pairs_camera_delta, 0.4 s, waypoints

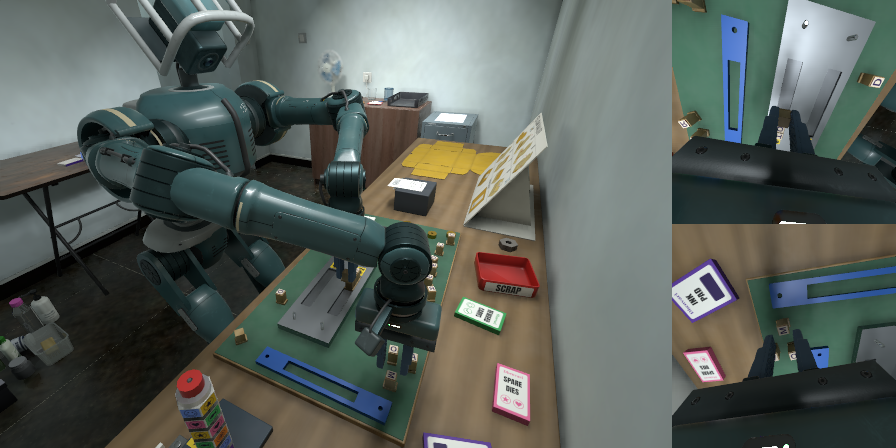R 89 215 501, 3 86 51, -94 -16 32, 26. L 21 102 663, 3 86 51, -90 -20 39, 16. Base. Camera 511, -2 -86 -51

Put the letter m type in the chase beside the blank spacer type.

R: position x=+0 y=+11 z=+7 rotation rx=-0.2 ry=-0.1 rz=+0.0 | L: position x=+1 y=+13 z=+10 rotation rx=-1.4 ry=+0.9 rz=-2.3 grip=-16 | base forward=+0 left=+0 turn_left=+0.0
